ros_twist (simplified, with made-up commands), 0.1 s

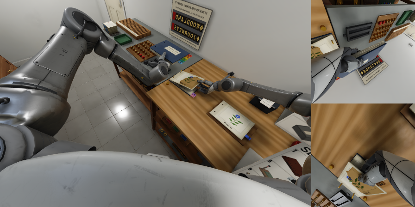R 716 -219 941, 64 74 -22, -2 -26 -96, 1, tips 17 41 134, 25 60 136, 7 57 135, -11 56 132. L 768 43 1147, 87 -15 47, -48 1 88, 30, tips 26 -86 118, 33 -127 126, 6 -135 133, -21 -128 127. Base. Head 9 57. Camera 127 9 1512, 53 9 -84, 16 -99 0

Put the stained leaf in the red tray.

right_twist: {linear: {x: -0.003, y: -0.004, z: 0.001}, angular: {x: 0.00, y: 0.00, z: 0.00}}
right_gripper: {position: 0.000}
right_thumb: {thumb_x: 0.021, thumb_y: 0.176, thumb_z: -0.089}
right_index: {index_x: -0.020, index_y: -0.099, index_z: -0.049}
right_middle: {middle_x: -0.005, middle_y: -0.056, middle_z: -0.031}
right_ring: {ring_x: 0.000, ring_y: -0.011, ring_z: 0.002}
left_twist: {linear: {x: 0.000, y: 0.000, z: 0.000}, angular: {x: 0.00, y: 0.00, z: 0.00}}
left_gripper: {position: 0.014}
left_thumb: {thumb_x: 0.000, thumb_y: 0.000, thumb_z: 0.000}
left_index: {index_x: 0.000, index_y: 0.000, index_z: 0.000}
left_middle: {middle_x: 0.000, middle_y: 0.000, middle_z: 0.000}
left_ring: {ring_x: 0.000, ring_y: 0.000, ring_z: 0.000}
cmd_vel: {linear: {x: 0.000, y: 0.000}, angular: {z: 0.00}}
head: {pan: 0.00, tilt: 0.00}
